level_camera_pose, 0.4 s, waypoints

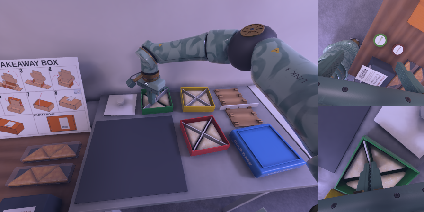R -33 429 453, 0 100 0, -79 0 62, 2. L -463 317 -68, 1 100 -1, -35 1 94, 110. Base. Head -21 46. Camera 472, 0 71 70, 100 0 0
R492607363500600500421500562002 L384579233501600499465501594110 B500500500 E500500

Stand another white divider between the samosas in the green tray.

R492607363500600500422500562017 E501500
